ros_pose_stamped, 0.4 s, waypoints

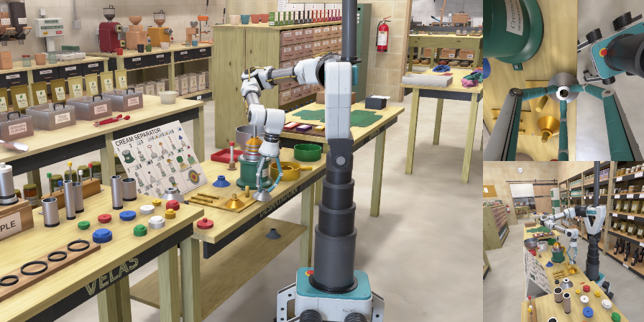R 294 -60 43, 14 2 -99, -56 82 -7, 28, tips 0 -19 199, 18 11 199, -18 10 199. Base. Camera 128 1944 773, 12 -95 -29, -99 -13 0
pose: {position: {x: 0.2943, y: -0.0601, z: 0.0428}, orientation: {x: -0.297, y: 0.952, z: -0.013, w: 0.069}}
gripper: {position: 0.0276}
thumb: {thumb_x: 0.0000, thumb_y: -0.0193, thumb_z: 0.1992}
index: {index_x: 0.0180, index_y: 0.0107, index_z: 0.1992}
middle: {middle_x: -0.0177, middle_y: 0.0100, middle_z: 0.1991}
base: {forward: 0.0000, left: 0.0000, turn_left: 0.000}

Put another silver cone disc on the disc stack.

pose: {position: {x: 0.2922, y: -0.0603, z: 0.0610}, orientation: {x: -0.297, y: 0.952, z: -0.013, w: 0.069}}
gripper: {position: 0.0126}
thumb: {thumb_x: 0.0000, thumb_y: -0.0127, thumb_z: 0.1975}
index: {index_x: 0.0091, index_y: 0.0049, index_z: 0.1962}
middle: {middle_x: -0.0083, middle_y: 0.0051, middle_z: 0.1964}
base: {forward: 0.0001, left: 0.0001, turn_left: 0.000}
